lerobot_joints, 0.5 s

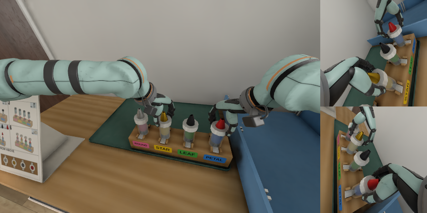R joints 100 64 -58 115 108 -87 66, 513 -78 1007, -1 0 -100, 80 60 -1, 44, tips 12 10 105, 18 67 105, 3 67 105. L joints 125 72 -90 117 107 -66 63, 515 99 1008, 0 1 -100, -84 54 1, 44, tips 14 -10 105, 18 -68 105, 3 -67 105. Torso joints 149. Base. Head 14 21. Camera 220 23 1276, 79 23 -57, 24 -97 -6
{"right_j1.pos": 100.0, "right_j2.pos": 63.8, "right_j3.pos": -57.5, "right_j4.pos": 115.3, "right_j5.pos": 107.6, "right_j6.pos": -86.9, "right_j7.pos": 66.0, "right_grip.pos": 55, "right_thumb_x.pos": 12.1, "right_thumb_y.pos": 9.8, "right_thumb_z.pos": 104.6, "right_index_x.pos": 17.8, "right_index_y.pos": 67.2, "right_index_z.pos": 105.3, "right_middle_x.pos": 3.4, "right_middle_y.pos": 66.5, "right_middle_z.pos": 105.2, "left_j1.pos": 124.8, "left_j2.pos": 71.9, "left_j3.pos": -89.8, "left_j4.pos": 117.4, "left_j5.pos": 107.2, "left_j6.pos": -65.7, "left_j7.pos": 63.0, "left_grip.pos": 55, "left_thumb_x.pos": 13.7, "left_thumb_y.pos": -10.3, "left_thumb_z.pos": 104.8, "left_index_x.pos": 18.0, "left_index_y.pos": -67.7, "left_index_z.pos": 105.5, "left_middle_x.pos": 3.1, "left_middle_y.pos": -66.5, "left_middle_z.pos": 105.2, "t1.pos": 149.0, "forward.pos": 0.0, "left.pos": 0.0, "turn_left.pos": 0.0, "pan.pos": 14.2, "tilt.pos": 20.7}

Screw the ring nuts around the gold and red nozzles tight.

{"right_j1.pos": 126.9, "right_j2.pos": 52.8, "right_j3.pos": -86.1, "right_j4.pos": 112.5, "right_j5.pos": 119.3, "right_j6.pos": -115.1, "right_j7.pos": 148.0, "right_grip.pos": 35, "right_thumb_x.pos": 14.4, "right_thumb_y.pos": 24.6, "right_thumb_z.pos": 102.7, "right_index_x.pos": 17.8, "right_index_y.pos": 57.7, "right_index_z.pos": 104.5, "right_middle_x.pos": 3.2, "right_middle_y.pos": 62.0, "right_middle_z.pos": 104.4, "left_j1.pos": 107.0, "left_j2.pos": 65.1, "left_j3.pos": -71.4, "left_j4.pos": 94.4, "left_j5.pos": 151.7, "left_j6.pos": -82.2, "left_j7.pos": -19.7, "left_grip.pos": 35, "left_thumb_x.pos": 12.7, "left_thumb_y.pos": -23.0, "left_thumb_z.pos": 103.5, "left_index_x.pos": 17.0, "left_index_y.pos": -58.2, "left_index_z.pos": 104.5, "left_middle_x.pos": 3.1, "left_middle_y.pos": -62.1, "left_middle_z.pos": 104.2, "t1.pos": 148.1, "forward.pos": 0.1, "left.pos": 0.0, "turn_left.pos": 0.0, "pan.pos": 14.2, "tilt.pos": 20.6}
